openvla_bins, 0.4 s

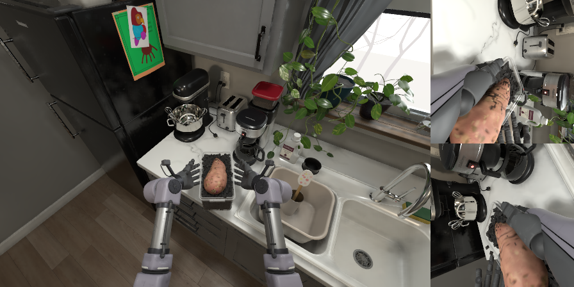R 47 95 763, -93 -28 23, 21 9 97, 30, tips 56 104 74, 30 143 97, 5 154 101, -20 145 97, -44 122 85. L -30 95 763, 93 -27 23, 21 -10 -97, 29, tips 56 -104 75, 30 -143 97, 5 -153 102, -20 -146 96, -44 -123 85. Base. Head 0 46. Camera 1793, 0 -69 -72

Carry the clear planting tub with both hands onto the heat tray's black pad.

128 128 128 128 128 128 72 128 128 128 128 128 128 128 127 128 128 128 128 128 128 128 128 128 128 128 128 128 72 128 128 128 128 128 128 128 128 128 128 129 128 128 128 128 118 128 128 128 128
